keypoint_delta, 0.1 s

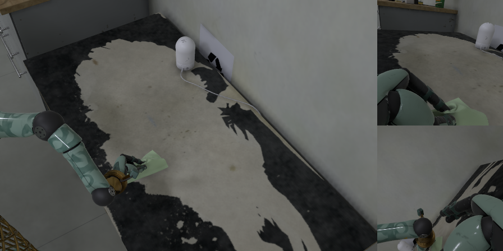R -324 888 356, -2 -15 99, 100 6 3, 81, tips 13 -10 103, 18 89 104, 3 90 105. L -129 1002 686, 67 62 40, 51 -1 -86, 0, tips 13 -31 103, 14 -45 105, 5 -37 57. Camera 1051, 0 77 64, 100 -1 0

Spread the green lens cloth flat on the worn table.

R500500500500500500500500500 L502500498503500496498500504t500500500i500501499m500500500
